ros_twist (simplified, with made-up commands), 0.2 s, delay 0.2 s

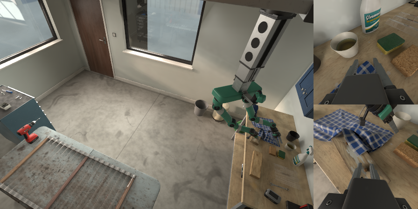R 295 327 934, 6 69 -72, 100 -8 0, 24. L 446 544 923, 75 17 -64, 22 -98 0, 46. Base. Camera 945 -1251 2569, -67 25 -70, 32 95 3

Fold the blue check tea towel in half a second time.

right_twist: {linear: {x: 0.000, y: 0.000, z: -0.003}, angular: {x: 0.00, y: 0.00, z: 0.00}}
right_gripper: {position: 0.014}
left_twist: {linear: {x: 0.000, y: 0.000, z: 0.000}, angular: {x: 0.00, y: 0.00, z: 0.00}}
left_gripper: {position: 0.046}
cmd_vel: {linear: {x: 0.000, y: 0.000}, angular: {z: 0.00}}
